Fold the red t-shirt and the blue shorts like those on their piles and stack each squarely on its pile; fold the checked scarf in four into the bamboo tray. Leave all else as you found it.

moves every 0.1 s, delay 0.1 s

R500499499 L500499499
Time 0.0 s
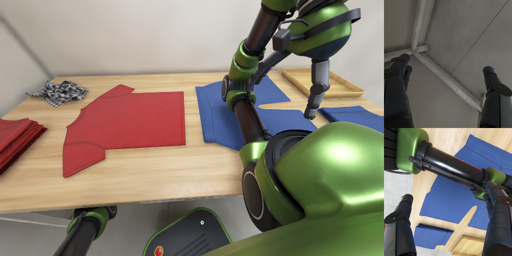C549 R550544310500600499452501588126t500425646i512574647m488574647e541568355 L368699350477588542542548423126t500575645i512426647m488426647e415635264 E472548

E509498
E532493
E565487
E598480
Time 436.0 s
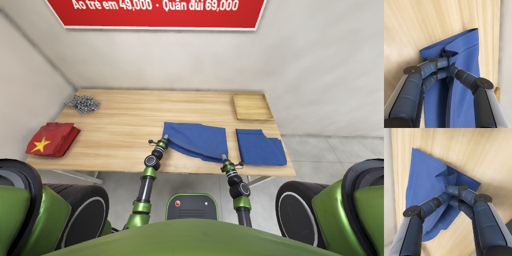C558 R550701315499570571538566435000t500495641i512506644m488506644e549639185 L452702349500570572539434564000t500505641i512493644m488494644e444653214 E500557

R500500500501500500500
hold
hold
hold
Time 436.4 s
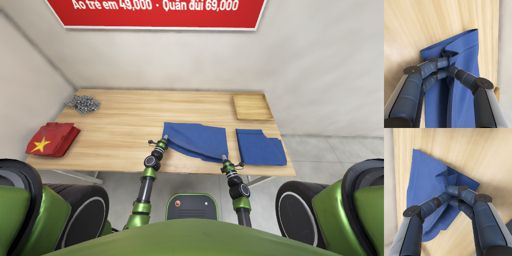C558 R550701314500569572538567436000t500495641i512506644m488506644e549639185 L452702349500569572539433564000t500505641i512493644m488494644e444653214 E500557

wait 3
R501499499 L500498499
R501498498t500515492i500487494m500487494 L500497499t500486493i500513494m500512494
R501496497t500498500i500502499m500502499 L500496498t500502501i500498500m500498500
R500496496t500485504i500513502m500513502 L500496497t500515504i500487502m500487502
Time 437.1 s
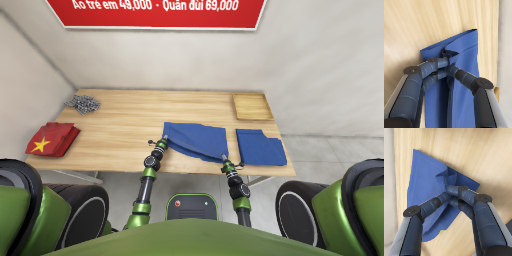C558 R550701314500569572538567436000t500495641i512507644m488506644e549639185 L452701348500569572539433564000t500505641i512493644m488493644e444653213 E500557

R500496497t500482504i500515502m500515502 Lt500518505i500485503m500485503
Rt500482504i500514503m500514503 Lt500518504i500487502m500486502
Rt500492501i500507501m500507501 Lt500508502i500494501m500493501
R500500500t500499500i500502500m500502500 Lt500501500m500498500
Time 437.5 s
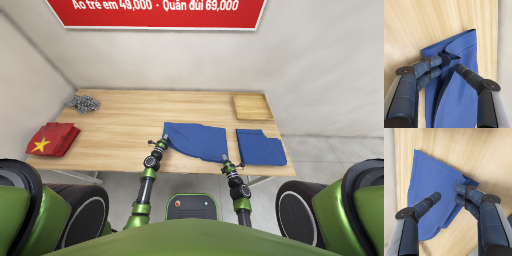C558 R551700314500569572538567436026t500477645i512521646m488520647e548638184 L452700348500569572539433564026t500523646i512479646m488479647e444653213 E500557

Lm500501500
hold
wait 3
R500500501 L501500500
hold
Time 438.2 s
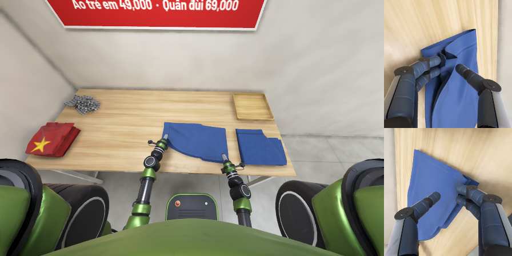C558 R551700314500569572538567436026t500478645i512521646m488521646e548638184 L452700348500569572539433564026t500522645i512479647m488479647e444653213 E500557

hold
hold
R501499494498501500500 L500498495499499500500
R500497489497501500500 L500497490498499500500
R500494482495501500500 L500494483496500500500
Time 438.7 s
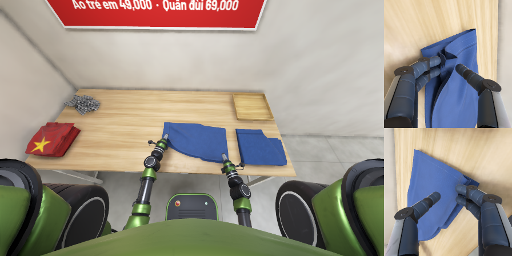C558 R551700314500569572538567436026t500478645i512521646m488521646e548638184 L452700348500569572539434564026t500522645i512479647m488479647e444653212 E500557

R500492478493500500500 L500491478494500500500
R499489478490500500500 L500488478492500500500
R499487483488500500500 L500486481491500500500
R499484488487500500500 L499485484490500500500
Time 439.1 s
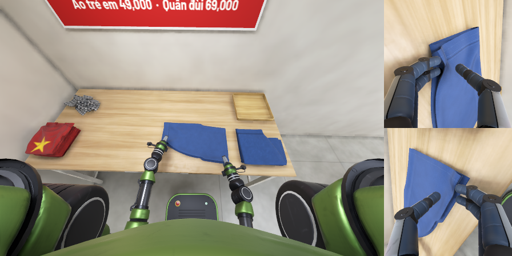C558 R550698307500574567538562431026t500478645i512521646m488521646e547634180 L452698342500573568539437567026t500522645i512479647m488479647e444651207 E500557

R500483491486500500500 L499484488489500500500
R499483494487500500500 L499484491489499501500
R500485496488501500500 L499485494490499501500
R501487498490501500500 L499487496492499500500
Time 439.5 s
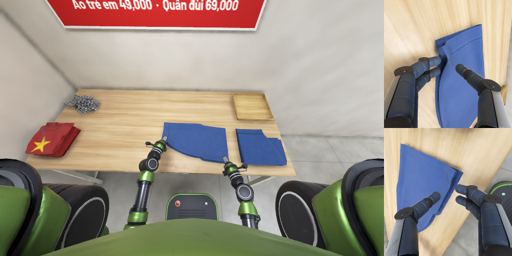C558 R550693304500583555539551423026t500478645i512521646m488521646e548632177 L452693337500580560539445574026t500522645i512479647m488479647e444651205 E500557

R501490499492501500500 L498489498494499500500
R501494499495501500500
L499496500498500500500
L500499500
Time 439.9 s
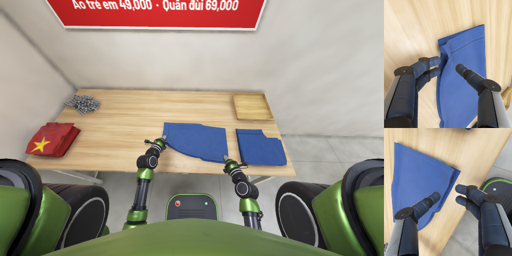C558 R550690303500588547538544418026t500478645i512521646m488521646e550633178 L452690336500585553539451578026t500522645i512479647m488479647e444651206 E500557

hold
hold
hold
R500497500 L500498500
R500491500e500492500 L500491500e500492500
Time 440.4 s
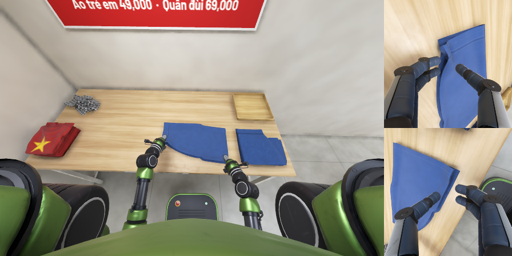C558 R550690303501588547538543418026t500478645i512521646m488521646e550633178 L452689336500585553539451578026t500522645i512479647m488479647e444651207 E500557

R500482500e500483500 L500482500e500483500
R500474500e499475500 L500473500e500475500
R500468500e500472500 L500467500e500472500
R500467500e500471499 L500467500e500472500
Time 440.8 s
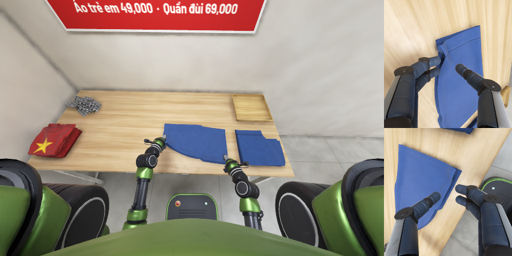C558 R550689303500588547538543418026t500478645i512521646m488521646e550634178 L452689336500585553539451578026t500522645i512479647m488479647e444652207 E500557

R500470500e500472500 L500469500e500472500
R500473500e500472500 L500473500e500472500
R500479500e500474501 L500480500e500473500
hold
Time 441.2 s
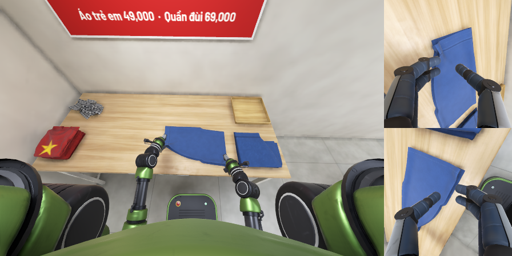C558 R550688303501588547538543418026t500478645i512521646m488521646e550634178 L452688336500585553539451578026t500522645i512479647m488479647e444652207 E500557

hold
hold
hold
hold
B505501500
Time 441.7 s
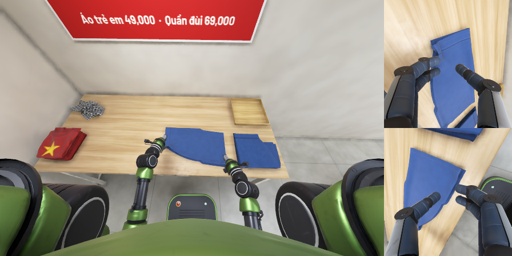C558 R550689303500588547538543418026t500478645i512521646m488521646e550633178 L452689336500585553539451578026t500522645i512479647m488479647e444651207 E500557

B517505499
L500500501 B532509499
B545512499
B552514498
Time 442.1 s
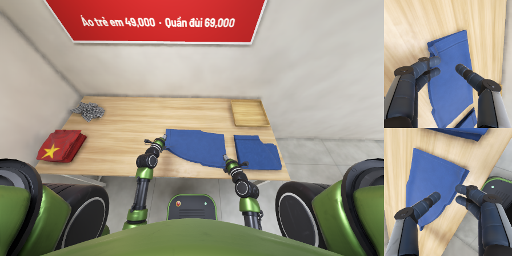C558 R550689305500588547537544418026t500478645i512521646m488521646e549634182 L451689338499584553539451578026t500522645i512479647m488479647e443651210 E500557

B554514498
B550513498
B540511499
B527508499
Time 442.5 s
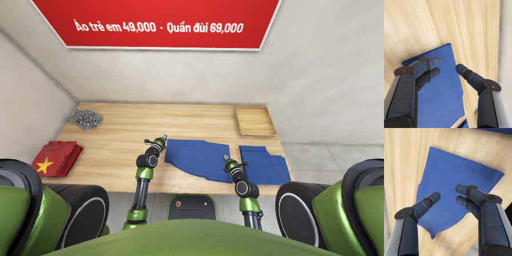C558 R551690302501589546538543418026t500478645i512521646m488521646e551633176 L452690335500585552539452579026t500522645i512479647m488479647e445651204 E500557

B512503500
hold
hold
hold
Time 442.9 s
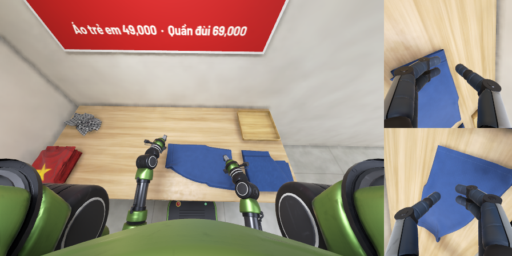C558 R550689302501589546538543418026t500478645i512521646m488521646e551633176 L452689335500585553539452578026t500522645i512479647m488479647e444651204 E500557

hold
hold
hold
hold
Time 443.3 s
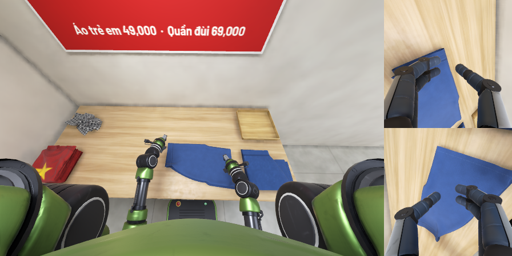C558 R550689303500588547537543418026t500478645i512521646m488521646e550633178 L452689336500585553539451578026t500522645i512479647m488479647e444651207 E500557

hold
hold
R496500500499498500500t500491500i500508500m500509500 L500500501499502501500t500508500i500493500m500492500
R491500502498496500500t500487500i500513500m500513500 L500500504498504502500t500511500i500489500m500489500
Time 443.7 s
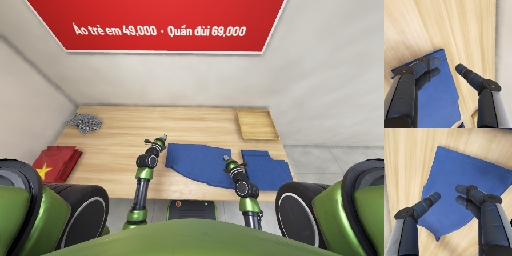C558 R550689303501588547537543418026t500478645i512521646m488521646e550633178 L452689336500585553539451578026t500522645i512479647m488479647e444651207 E500557

R483500503497492499500 L500501507496507504500i500490500
R476501504496489499500 L500502509494510506500
R469502505495486498500i500503500 L501503511492513507500
R463502505494484498500 L501504512491515508500
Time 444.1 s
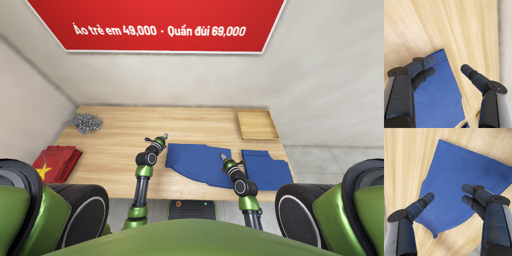C558 R546690303498590544544540420050t500466645i512533646m488533646e555635180 L452690337500587550545456577046t500532645i512469647m488469647e445652210 E500557

R458503505493482498500 L501505513490517509500
R456504506493481499500 L501506512489517510500
R454505506492481499500 L501507512489517510500
R453506506492481499500 L502508511489517509500
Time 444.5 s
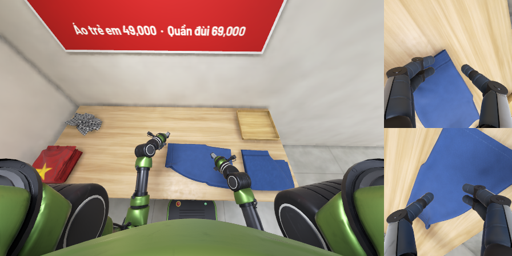C558 R533691305493593537559534427052t500465645i512534646m488534646e566640188 L452691341499591540562469572048t500533645i512468647m488468647e445655220 E500557

R452507506493481498500 L502509510489517509500
R451508505493481498500 L502510509490517509500
R450508505493481498500 L503511508490518509500
R450508505493481499500 L503511507490518509500
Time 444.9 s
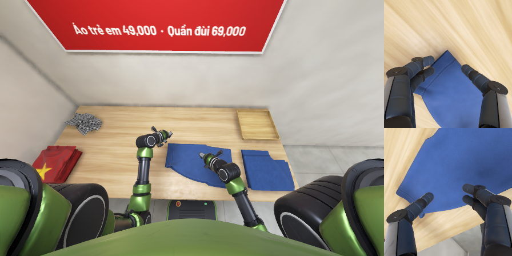C558 R519693306488595527574527438052t500465645i512534646m488534646e571647201 L453695344496595530577484562048t500533645i512468647m488468647e445656231 E500557

R449509505493481499500 L503511506490518509500
R448510505493482498500 L503512505490517508500
R447512506494481498500 L504513504490518506500
R446514505495481497500 L504514503490518504500
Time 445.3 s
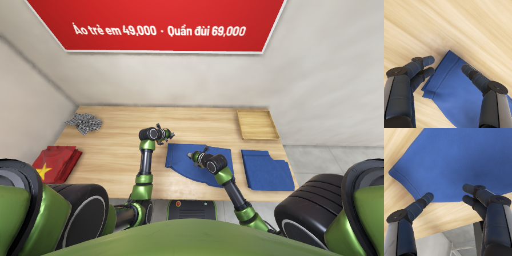C558 R502696308486597517586521453052t500465645i512534646m488534646e569653216 L454699346491598520589498546048t500533645i512468647m488468647e444657241 E500557

R444517505495481497500 L505516503490519502500
R443520505496481497500 L505518502491519501500
R441523505496481497500 L506520502491519501500
R441525505496481497500 L507521502491519501500
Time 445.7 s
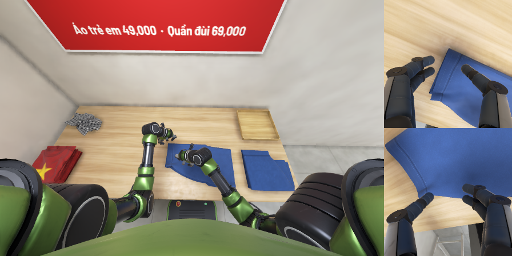C558 R485702309487599509594515470052t500465645i512534646m488534646e561656231 L455704347491599511596506527048t500533645i512468647m488468647e444656250 E500557

R444525505497483497500 L507521502491518501500
R449523504497484497500 L507520501492516500500
R458519503498487498500 L506516501494513500500
R469514502498490499500 L505512499496509500500
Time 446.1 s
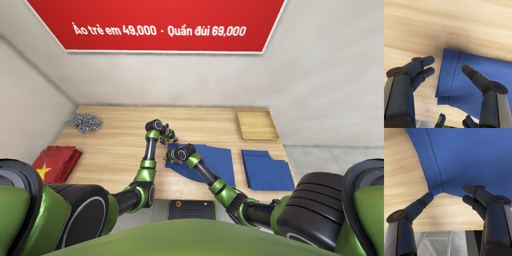C558 R467710311490599503599510489052t500465645i512534646m488534646e550656245 L457711348491600504599508507048t500533645i512468647m488468647e445655258 E500557

R481508501 L503507499498506500500
hold
R497501499
L501499499
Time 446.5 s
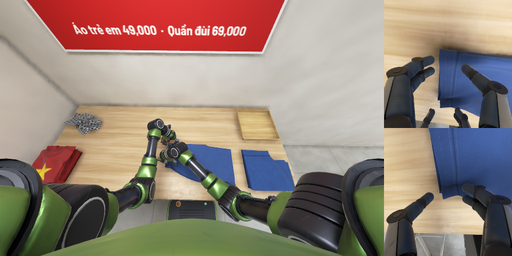C558 R459714311491600500600509497052t500465645i512534646m488534646e543655251 L458714347492600501600508498048t500533645i512468647m488468647e445654261 E500557

hold
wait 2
R501501499500500499500 L501501499
R501503498500500498500 L502502499499500499500
R500506498500500496500 L503505498499500497500
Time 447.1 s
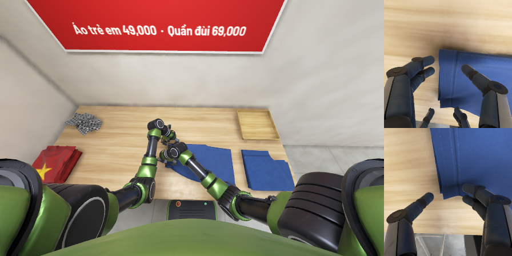C558 R459715311491600500600509497052t500465645i512534646m488534646e543655251 L459714348492600501600508497048t500533645i512468647m488468647e445654261 E500557

R500508498500500495500 L503507498499500496500
R500511498500500494500 L503511498500500494500
R501515498500500494500 L503514498500500494500
R501516498 L502516498
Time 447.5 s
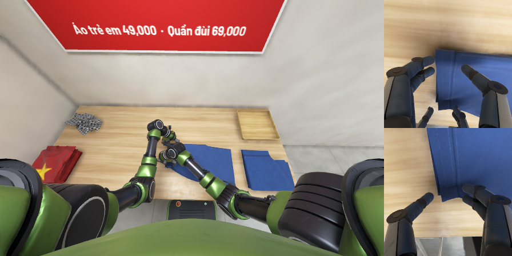C558 R459717311497600500600503498052t500465645i512534646m488534646e541655252 L459717347497600500600503497048t500533645i512468647m488468647e445654262 E500557

R502516498500500497500 L501516499
R502514499 L501514499
R502511499 L501511499
R501507499
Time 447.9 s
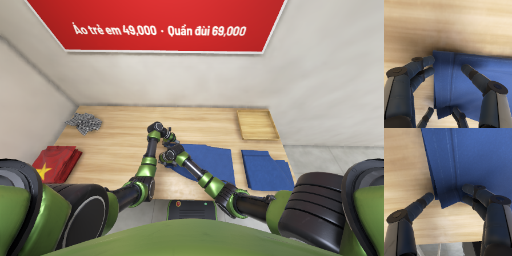C558 R459723311500600500600500498052t500465645i512534646m488534646e540654253 L460722347499600500600501497048t500533645i512468647m488468647e444653262 E500557

hold
R501501499
hold
hold
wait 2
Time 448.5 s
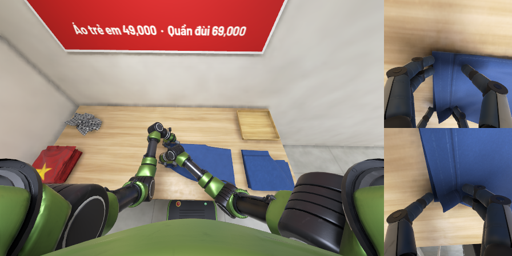C558 R460724311500600500600500497052t500465645i512534646m488534646e540654253 L460723347499600500600501497048t500533645i512468647m488468647e444653262 E500557

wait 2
L501500498
R500501499m500501501 L501501498
R500503499 L501502499
R500504499 L501503499
R501504499 L501503499
R501504500 L500504499
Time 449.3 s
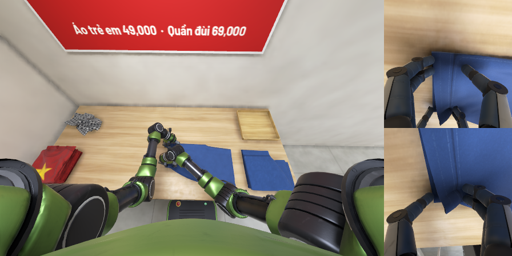C558 R459725311501600500600499498052t500465645i512534646m488535647e540654253 L460724347499600500600501497048t500533645i512468647m488468647e444653262 E500557

L500504499
R501502499 L500504499
hold
Rm500499500 L500503499
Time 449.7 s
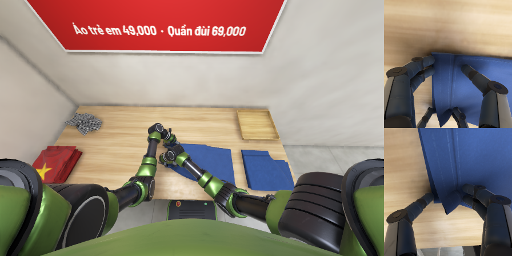C558 R459725311501600500600499497052t500465645i512534646m488534647e539654254 L460725347500600500600500497047t500533645i512468647m488468647e444653263 E500557

hold
Ri500500501 Lt500501501
hold
Rm500500501
hold
Ri500501500
hold
R501502499500500499500
R502503499500500497500 L500502499m500500499
R502504499500500496500 Lt500502501
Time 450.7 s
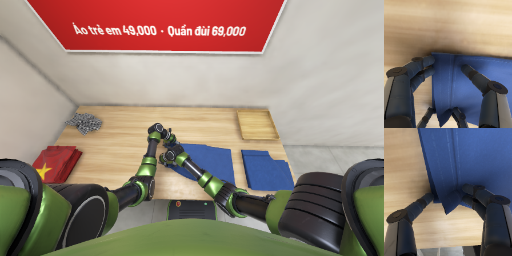C558 R459725311502600500600498498052t500465645i512534647m488534647e539654254 L460725347500600500600500497047t500533645i512468647m488468647e444653263 E500557

R502503499m500501500
hold
Ri500502500 Lm500500501
R502501499t500504500i500497500m500497500 L501502499t500495499i500503499m500503500
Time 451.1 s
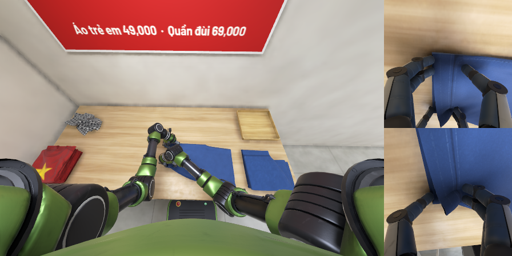C558 R460726311505600500600495498051t500465645i512533647m488533646e538654255 L460725347500600500600500497048t500533646i512468647m488468646e444653263 E500557

R503501499t500514497i500489498m500489498 L502502499t500484496i500512498m500511498
R504502499t500525493i500480496m500481496 L503502499t500473491i500520495m500519495
R504502499t500532487i500474492m500474492 L503501499t500468487i500525493m500524493
R504501499t500526489i500477493m500477493 L503501499t500474489i500522493m500521494
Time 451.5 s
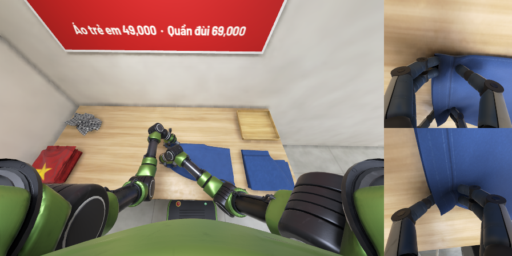C558 R460726311505600500600495498023t500481642i512521644m488522644e538654254 L460726347500600500600500497020t500517641i512480644m488480644e444653263 E500557

R504501499t500513496i500487497m500486497 L503500499t500487496i500513497m500513497
R504501499t500504500i500494499m500493499 L504501499t500494499i500508498m500507498
R504502499t500495504i500502502m500500502 L504502499t500503503i500501501m500500501
R505503498t500488507i500508504m500507504 L504502500t500511506i500495503m500495503
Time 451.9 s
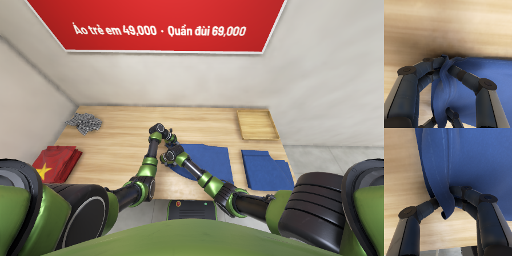C558 R461726311505600500600495498002t500492638i512511642m488512642e539654254 L462726347499600500600501497003t500508639i512487643m488487643e445653263 E500557

R506503498t500485507i500511504m500510504 L504502500t500514507i500493503m500492504
R506503498t500491505i500507503m500507503 L504501499t500506504i500498501m500498502
R506502498t500495502i500506502m500506503 L504503498t500499501i500504499m500504499
R506503499t500503499i500500501m500501501 L504503498t500490496i500512496m500511496
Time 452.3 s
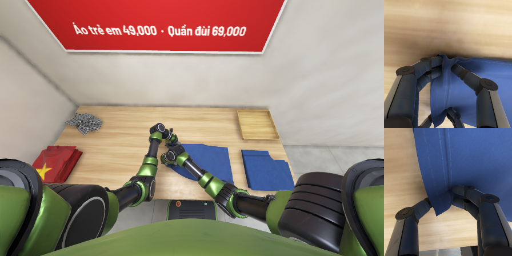C558 R463726311505600500600495498020t500479645i512517645m488516645e540654254 L462726348499600500600501497014t500513643i512482646m488482646e445653263 E500557

R506503499t500516494i500490497m500491498 L505503498t500482492i500519493m500518493
R506503499t500528486i500481492m500482493 L504502498t500479488i500521491m500520491
R506502499t500529485i500479491m500480492 L504501499t500480489i500520491m500519492
R505502498i500483492m500482492 L504502499i500520491m500519492
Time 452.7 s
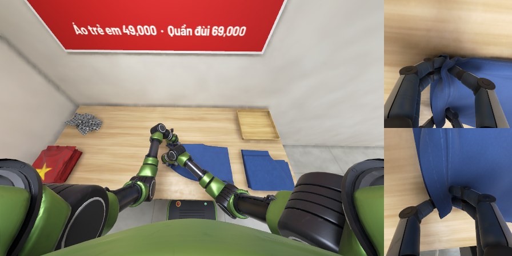C558 R464726311505600500600495497001t500492640i512509643m488511643e541655253 L463726347499600500600501497002t500507640i512488644m488488644e445653263 E500557

R505503498t500518491i500484494 L504502499
hold
R503502498t500518490i500484493
Rt500519490m500482493 L502502500
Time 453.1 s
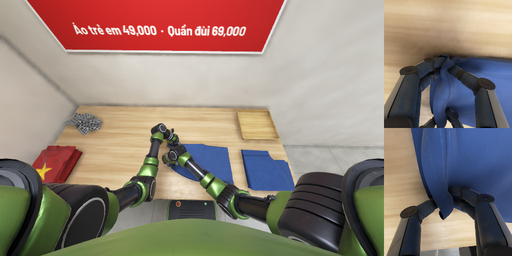C558 R465726311504600500600496498000t500492640i512508643m488510643e541655253 L464726347499600500600501497002t500507640i512488644m488489644e445653263 E500557

R502503498
Ri500484492m500482492
Rt500520489i500483492
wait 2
R501501498500500501500 L500500499
R500499498500500502500 L499498499500500501500
R498496499500500505500 L496494499500500502500t500480489
R494493499500500507500 L493491499500500503500
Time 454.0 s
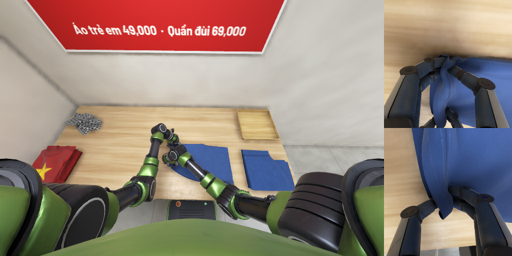C558 R465725311504600500600496498000t500492641i512508643m488510644e542655252 L464726347499600500600501497001t500507640i512488644m488489644e445653263 E500557

R489491499500500508500m500482492 L488489499500500505500m500519491
R484490500500500508500 L483489499500499506500i500520491
R478490500500500508500 L478489500501499506500
R473490500501500508500 L474490500501500507500
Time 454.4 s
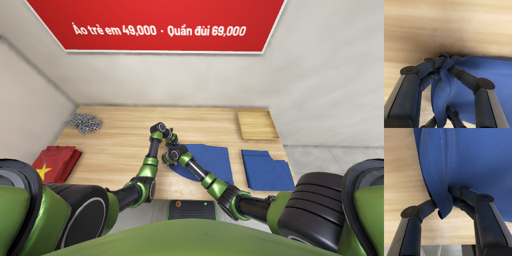C558 R462723311496600500600504498000t500492641i512508643m488509644e542655251 L461723347495600500600505498001t500507641i512489645m488489644e445654262 E500557

R471492500501500507500t500521488m500482491 L471492501500500506500
R471494500500500506500i500482492 L471494501500500506500
R474496500500500505500 L474496501500500505500
R480497499500500504500 L480497500
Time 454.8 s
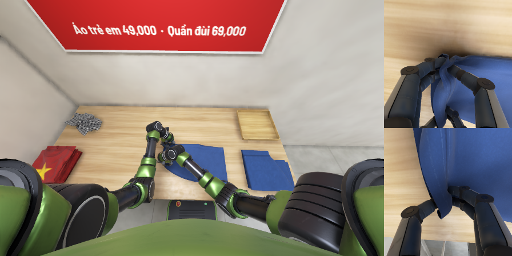C558 R453721311489599500599511498000t500492641i512508644m488509644e540654253 L452720347488599500599512498001t500507641i512489645m488489644e444654261 E500557

R487498499m500481491 L487498499
Ri500482491 L494499499
L498499499500500501500
hold
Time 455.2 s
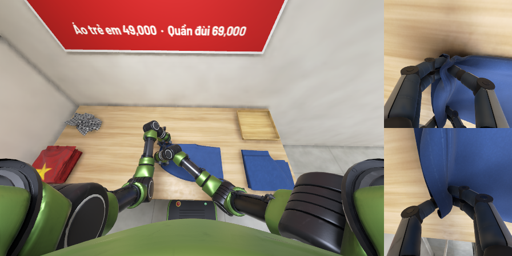C558 R448720311486599500599514498000t500492641i512508644m488509644e537654255 L447720347485599500599515498001t500507641i512489645m488489644e443654261 E500557

hold
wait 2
R504496499500500501500 L504496499500500501500
R509492499500499503500 L509492499500500503500
R515485499501499505500 L515486499501499505500
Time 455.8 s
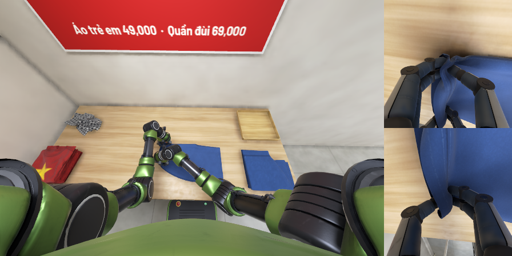C558 R447720311485599500599515498000t500492641i512508644m488509644e537654255 L447720347485599500599515498001t500507641i512489645m488489644e443654261 E500557

R520480499501498507500 L521480499501499506500
R526475500501498508500 L526475499501498508500
R530471500500498509500 L531472499501498509500
R533470500500498510500 L534470499500498510500
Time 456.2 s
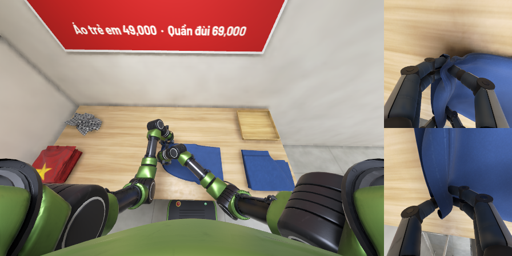C558 R453715312479598500598521499000t500492641i512508644m488508644e543655251 L452714347479598500598521499001t500507641i512489645m488489645e445654261 E500557

R535469499500498510500 L535470499500498510500
R535470499500499510500 L535470500500499510500
R536470499500499510500 L535470499500500509500
R536471499500500509500 L536470499500500509500
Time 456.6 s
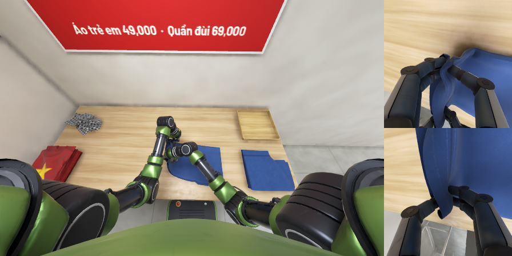C558 R463705312468595500595532501000t500492641i512507644m488508644e551656245 L462705347468595500595532501001t500507640i512489645m488489645e449653262 E500557

R536472499500500509500 L536471499500500509500t500480489i500521490
R533474499500500508500 L534473499500500509500
R530477499500500508500 L531477499500500508500
R524482499500500506500 L525481499500500506500m500520491
